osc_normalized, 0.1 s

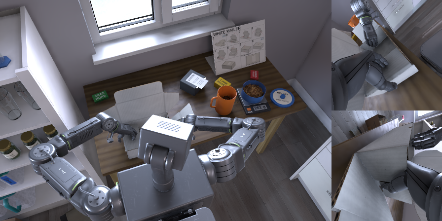R 483 -154 25, 54 -6 -84, 6 100 -4, 0, tips 12 31 104, 17 41 105, 3 42 104, -11 41 102, -24 40 91. L 456 83 98, -1 15 -99, -1 99 15, 54, tips 12 -5 104, 17 -71 105, 3 -73 105, -10 -74 102, -23 -75 91. Base. Camera -223 55 1261, 55 -15 -82, -31 -95 -3

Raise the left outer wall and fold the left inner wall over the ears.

[0.000, 0.000, 0.000, 0.000, 0.000, 0.000, 1.00, 0.000, 0.000, 0.000, 0.000, 0.000, 0.000, 0.000, 0.000, 0.000, 0.000, 0.000, 0.000, 0.000, 0.000, 0.000, 0.004, 0.020, -0.063, -0.076, 0.000, -0.006, -0.40, 0.000, 0.000, 0.000, 0.006, -0.009, 0.000, 0.000, 0.000, 0.000, 0.000, 0.000, 0.000, 0.000, 0.000, 0.000, 0.000, 0.000, 0.000]
